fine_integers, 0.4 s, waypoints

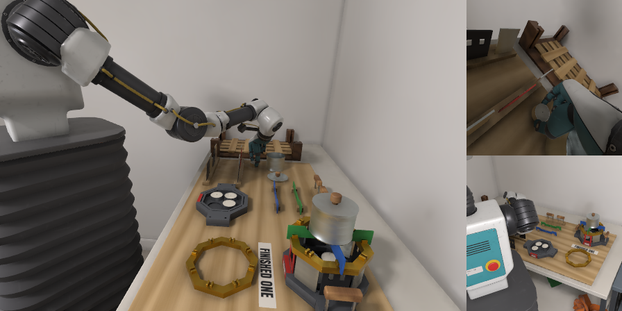R 614 -212 30, 0 0 -100, 53 85 0, 19, tips 15 23 124, 15 70 125, 7 44 67, -9 40 59, -21 40 54. Base. Camera -109 -767 391, 68 64 -35, 69 -73 1
61395,-21208,2987,-8632,-30198,8,1908,1514,2284,12429,1549,7029,12542,657,4354,6671,-950,3983,5901,-2123,4010,5377,0,0,0

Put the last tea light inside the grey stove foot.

61436,-21197,3689,-8643,-30171,41,546,1610,3371,12228,1668,5950,12328,657,4455,6375,-1030,4198,5617,-2134,4133,5117,-48,13,-1
